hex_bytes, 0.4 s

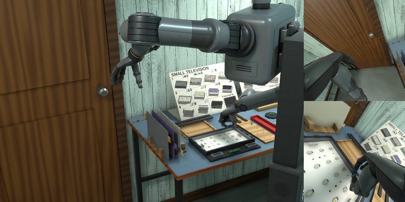R 358 910 1743, 0 100 0, -72 0 69, 1, tips 17 32 108, 25 54 110, 6 45 63, -13 42 57. L -124 532 1464, -1 100 -1, 81 0 -59, 96, tips 17 13 122, 29 -106 123, 6 -107 125, -18 -107 121. Base. Camera 968, -2 39 92, 100 5 0

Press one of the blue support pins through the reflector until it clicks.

C2D87888B80E7F686DFFF800800800800800800800800800800800800800800800800800800000800800800800800800800800800800800800800800800
